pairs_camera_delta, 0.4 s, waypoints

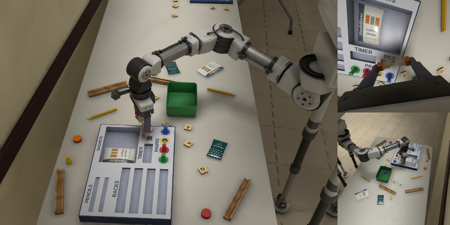R -93 28 1373, 0 73 69, -41 -63 66, 83. Base. Camera 1056, 1 -73 -69

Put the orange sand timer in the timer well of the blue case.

position x=+13 y=+46 z=-50 rotation rx=+0.0 ry=+12.6 rz=+11.9 grip=-3 | base forward=+0 left=+0 turn_left=+0.0
